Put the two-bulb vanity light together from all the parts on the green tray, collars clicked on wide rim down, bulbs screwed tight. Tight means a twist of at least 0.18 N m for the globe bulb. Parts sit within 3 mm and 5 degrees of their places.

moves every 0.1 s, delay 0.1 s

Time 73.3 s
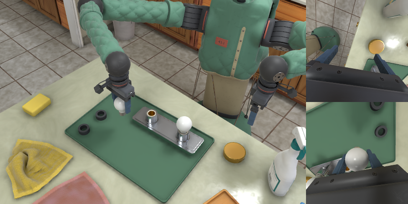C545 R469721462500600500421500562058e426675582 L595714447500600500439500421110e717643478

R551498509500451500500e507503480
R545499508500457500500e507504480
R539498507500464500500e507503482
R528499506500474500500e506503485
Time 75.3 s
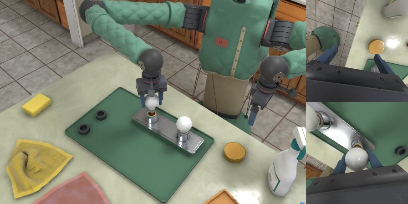C545 R496722466500600500402500478058e429676574 L595714447500600500439500421110e717643478

R500509501
R500508501
R501507501
R501504501
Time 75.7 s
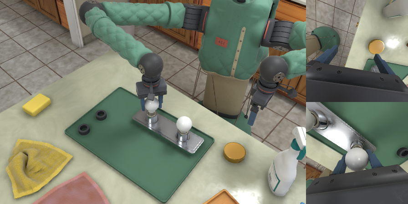C545 R496726466500600500402500478058e429678573 L595715447500600500439500421110e717643478

R501502501
R501501501500500500500
hold
hold
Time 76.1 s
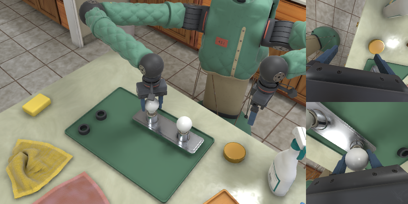C545 R496726466499600499402499478058e429678573 L595714447500600500439500421110e717643478

R501501500501523499500e503497495
R501501500501545499500
R501501500500555500500e504493496
R501501501500556500500
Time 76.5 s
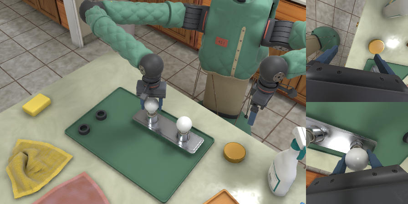C545 R496726466500600500402500520058e429676573 L595714447500600500439500421110e717643478

R501501500500555499500e504492497
R501501500500555499500
R501501500500556499500e504492497
R501501500500556499500
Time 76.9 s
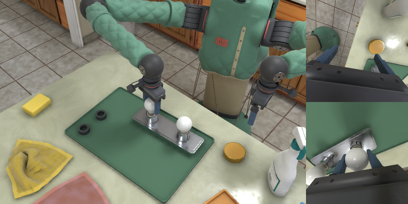C545 R496727466499600501447499585058e430672574 L595714447500600500439500421110e717643478

R501501500500555500500e504492498
R501501500499556500500
R500501500499555500500e505490498
R500501500500556500500
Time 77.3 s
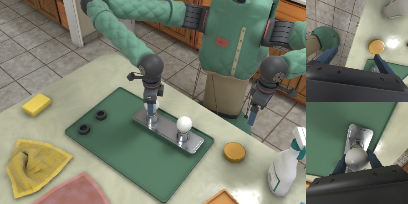C545 R496727466500600500524500597058e432667575 L595715447500600500439500421110e717643478

R500501500500557500500e506489497
R500501501500555500500
R501501501500556500500e507487497
R500501501500557500500
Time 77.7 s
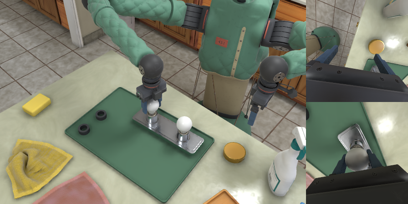C545 R496727466500600500587500549058e434662576 L595715447500600500439500421110e717643478

R501501501500556500500
R501501501500557500500e509487495
R501501501500556500500
R501501501500556500500e511485495
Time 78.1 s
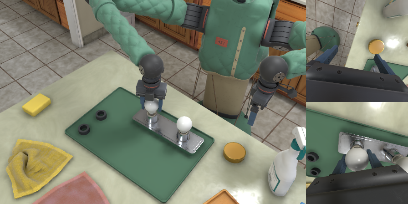C545 R496727466500600500595500470058e436655577 L595715447500600500439500421110e717643478

R501501501501555500500
R501501501500555500500e512484494
R501501501500556500500
R501501501500556500500
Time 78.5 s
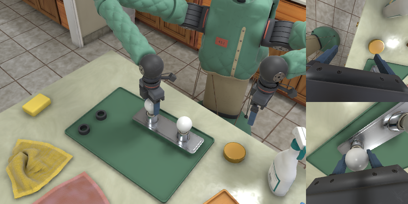C545 R496727466500600499544500410058e440648578 L595714447500600500439500421110e717643478

R501501501500555500500e515483493
R501501501500554500500
R501501501500544500500e505498492
R501501501500533500513e498507492
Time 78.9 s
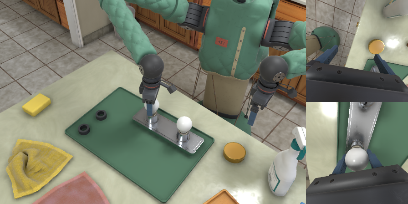C545 R496727466499600500469499405058e445640578 L595714447500600500439500421110e717643478

R500501501500518499500
hold
R501500501500501500500
R501497501500496500500
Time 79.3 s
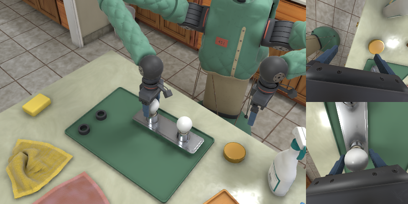C545 R496728466500600500448500414071e444641578 L595715447500600500439500421110e717643478

R501497501500477500500
R500498501500456500500
R499499501500445500500e490523492
R499498502500442500500
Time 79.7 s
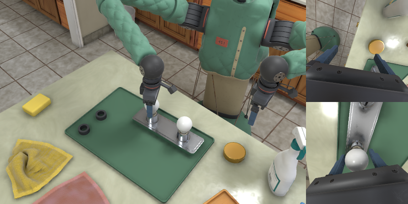C545 R496727466500600500489500401071e442644578 L595714447500600500439500421110e717642478

R500497501499443500500
R501498501499442500500e491521492
R500499501500444500500
R501499502500442500500e494518492
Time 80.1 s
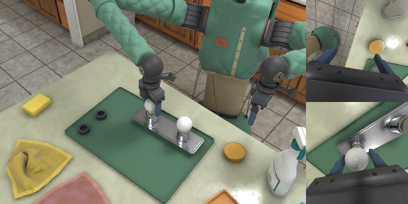C545 R496727466500600500566500425071e438653577 L595714447500600500439500421110e717643478

R500500501500442500500
R500498501500442500500
R500499501500443500500e495518492
R501499501499443500500
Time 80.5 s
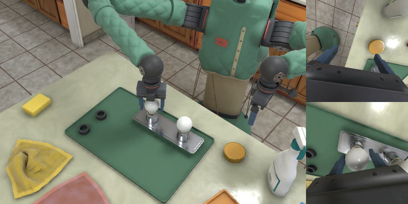C545 R496727466500600500600500499071e434660576 L595715447500600500439500421110e717643478

R501498501499443500500e497515493
R500499502500444500500
R500498501500444500500e497515492
R500499501500444500500
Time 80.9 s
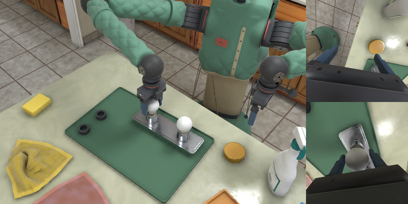C545 R496727466500600500568500573071e432666576 L595714447500600500439500421110e717643478

R500499501500442500500e498514492
R501500501500443500500
R501498501500443500500e499513492
R500499501500443500500
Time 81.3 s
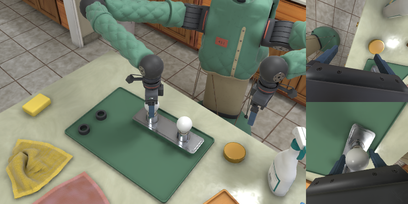C545 R496727466500600500490500600071e430671575 L595715447500600500439500421110e717643478

R500498501500444500500e499513493
R500499501500448500500
R501498501500466500500
R501499501500487500500
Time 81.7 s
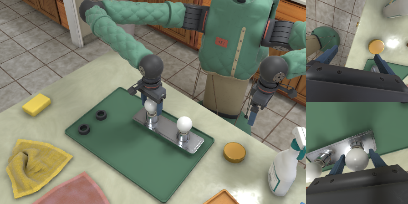C545 R496727466500600500424500565071e429676574 L595715447500600500439500421110e717643478

hold
R500499501500500500469
hold
hold
hold
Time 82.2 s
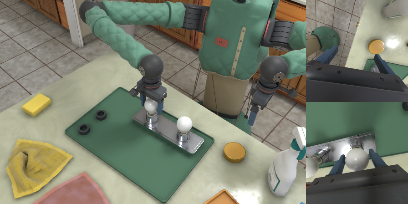C545 R496727466500600500420500561071e429677573 L595714447500600500439500421110e717643478

hold
hold
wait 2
R501499502500523500500e503496496
R501499502500545500500
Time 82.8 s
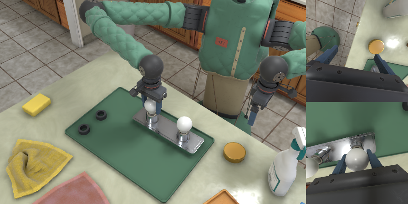C545 R496727466500600500422500563058e429677573 L595715447500600500439500421110e717643478

R501500501500554500500e504492497
R501500501500555500500
R501500501500554500500e505491496
R501500501500555500500
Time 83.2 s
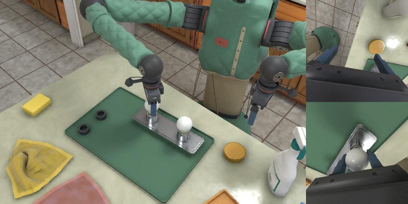C545 R496727466500600500490500599058e430672574 L595714447500600500439500421110e717643478

R501500500500555500500e505491496
R501500500500554500500
R501500500500554500500e506490496
R501500500500556500500
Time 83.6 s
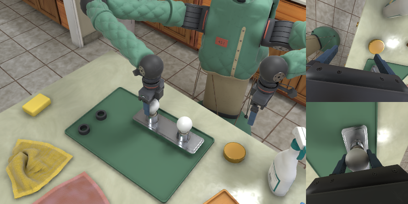C545 R496727466500600500564500577058e431668575 L595714447500600500439500421110e717643478

R500500500500555500500e506489496
R500500500500555500500
R500500500500554500500e507488496
R500500501500555500500
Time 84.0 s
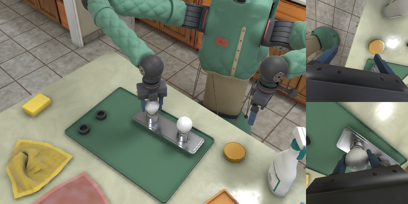C545 R496728466500600500600500507058e433662576 L595714447500600500439500421110e717642478

R500500501500555500500e508487496
R500500501500554500500
R500500501500554500500e509487495
R500500501500555500500
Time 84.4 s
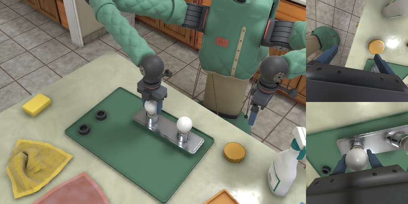C545 R496728466500600500575500433058e436656577 L595714447500600500439500421110e717642478

R499500501500555500500e510486496
R499500501500554499500
R499500501500554500500e511485495
R499500501500553500500
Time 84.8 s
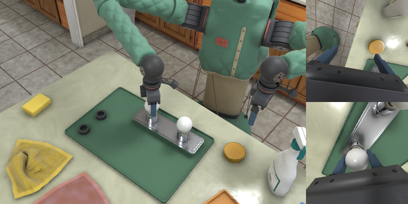C545 R496728466500600500504500400058e440649577 L595715447500600500439500421110e717643478

R499500501500543500500
R499500502500532500513e509491495
R499500502500518500500
hold
